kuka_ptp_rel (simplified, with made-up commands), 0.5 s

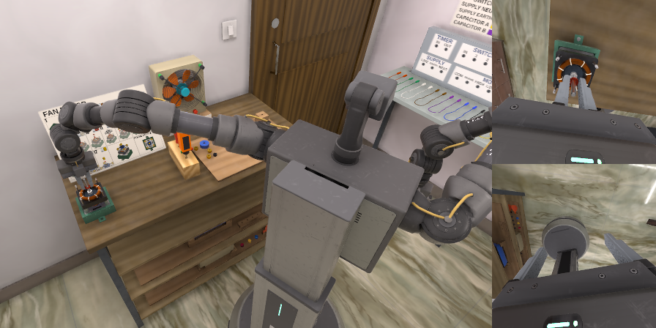R joints 127 15 -134 144 -43 -1 -156, 342 -180 914, 0 0 -100, 0 -100 0, 110. L joints 60 139 -122 57 -54 46 -95, -284 759 948, 0 0 -100, 93 -37 0, 17. Torso joints 678. Base. Camera -587 -133 1762, 61 42 -67, 58 -81 2

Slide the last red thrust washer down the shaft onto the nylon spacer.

R: PTP_REL {A1 0.06, A2 -0.08, A3 0.06, A4 0.03, A5 0.01, A6 0.05, A7 0.12}
L: PTP_REL {A1 2.24, A2 -0.40, A3 -1.25, A4 0.03, A5 0.77, A6 -1.65, A7 0.45}
L: GRIP(9.9)
